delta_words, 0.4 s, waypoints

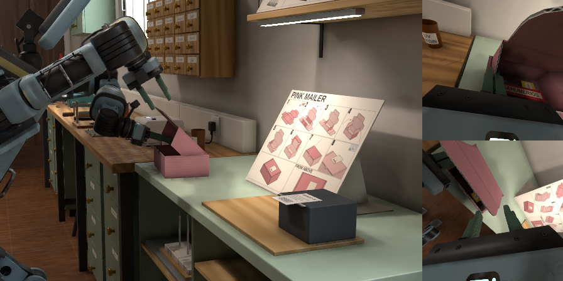R -153 132 1656, 50 86 13, 86 -49 -10, 48. L -147 274 1820, 92 31 25, 27 -2 -96, 2. Base. Camera 362, 0 15 99, 100 0 0

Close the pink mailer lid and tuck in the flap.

R right 29 down 5 away 53 tipnear 9 ccw 15 tipleft 2 open 6 L right 1 down 4 away 2 ccw 1 tipleft 1 close 2 B500500500
